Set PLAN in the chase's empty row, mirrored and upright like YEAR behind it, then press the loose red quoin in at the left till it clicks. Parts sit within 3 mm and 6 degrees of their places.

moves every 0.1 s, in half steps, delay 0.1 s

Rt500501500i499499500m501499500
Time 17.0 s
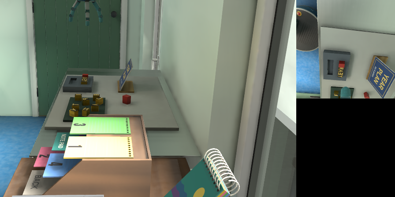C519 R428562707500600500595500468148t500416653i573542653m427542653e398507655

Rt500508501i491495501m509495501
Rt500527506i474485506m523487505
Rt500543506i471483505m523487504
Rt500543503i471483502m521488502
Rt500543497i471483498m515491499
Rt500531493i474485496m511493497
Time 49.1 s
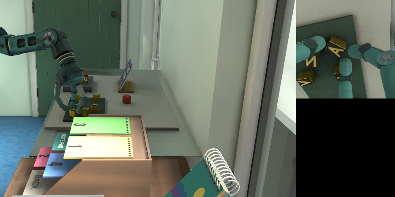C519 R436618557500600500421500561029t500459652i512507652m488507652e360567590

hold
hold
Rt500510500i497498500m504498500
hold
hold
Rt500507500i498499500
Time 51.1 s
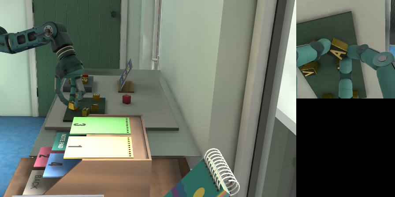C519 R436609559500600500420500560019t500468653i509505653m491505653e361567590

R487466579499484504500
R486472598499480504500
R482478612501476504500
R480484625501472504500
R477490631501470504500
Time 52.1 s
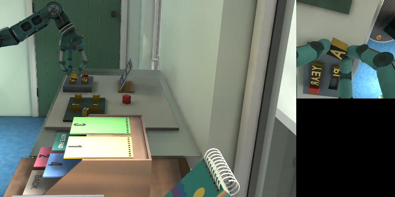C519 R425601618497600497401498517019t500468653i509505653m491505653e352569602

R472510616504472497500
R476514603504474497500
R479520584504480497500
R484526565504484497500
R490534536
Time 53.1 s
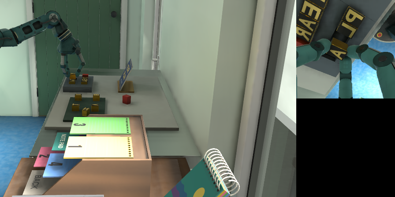C519 R418613648500600499400500492019t500468653i509505653m491505653e350569607

hold
hold
R500500498500500498500
R500502498500500488500
R497504496502500477500
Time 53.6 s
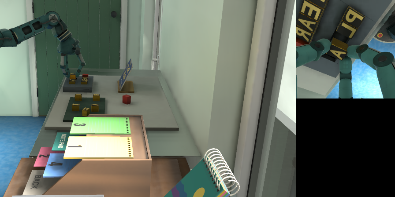C519 R418613648501600499400501492019t500468653i509505653m491505653e350569607

R495506497504500475500
R495506497503500479500
R498506498502500488500
R498506500
R498506500
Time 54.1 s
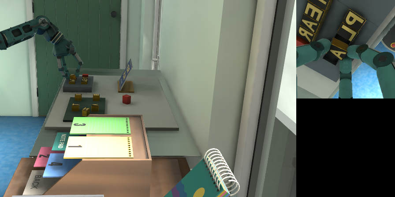C519 R417615648518598501402518492019t500468653i509505653m491505653e342570601

R496504501498500502500
R498502498498500511500
R504500497499500518500
R508504497498500523500
R507504495498500523500
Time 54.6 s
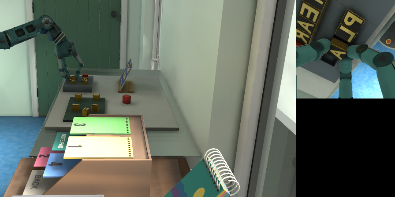C519 R418616648507600500401507492019t500468653i509505653m491505653e346570604

R505504493499500516500
R505502491499500508500
R503500491
R500498490
hold
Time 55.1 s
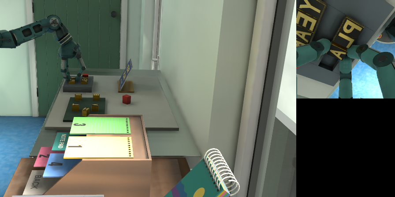C519 R418616646499600499400499492019t500468653i509505653m491505653e349569606

hold
hold
Rt500488500i503502500m497502500
Rt500481499i504503500m496503500
Rt500476498i506503500m494503500
R500500500t500490499i505503500m495503500
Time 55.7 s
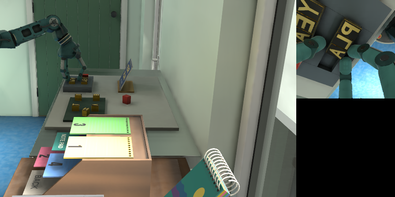C519 R418616645499600499400499492033t500455652i512507653m488507653e349569605

Rt500501501i500500501m500500501
Rt500509502i498499500m503499500
Rt500509502i496498500
hold
Ri499499500
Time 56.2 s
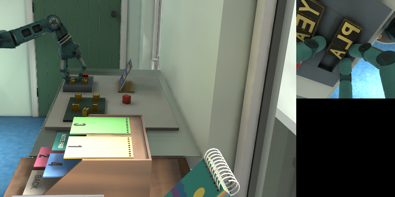C519 R419616645499600499400499492027t500462653i512507653m488507653e349569605

Ri499500499
hold
Ri500500499
hold
R500492500
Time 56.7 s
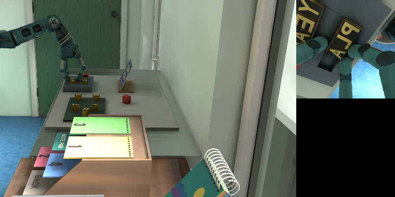C519 R418616645499600499400499492026t500462654i511507652m488507653e349569605

R498482498
R498470500i501500500
R501460496500502500500
R513460478498516502500m499500500
R523466454499532504500
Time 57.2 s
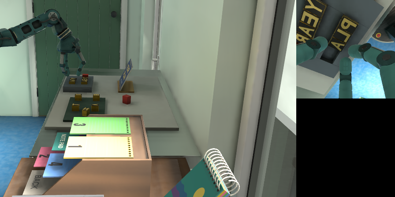C519 R419608643499600499400499496027t500462654i512507652m488507653e350569606

R535472431499550504500
R543478414499562504500
R546482399497570505500
R549486389497576505500
R554490382496582503500
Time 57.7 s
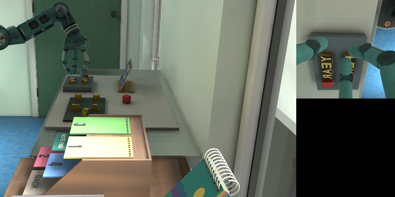C519 R430602620494600500414495551027t500462654i512507652m488507653e360567606

R553494376496584501500
R552496372496586501500
R550498372496584499500
R546502375493580497500
R543506381493576497500
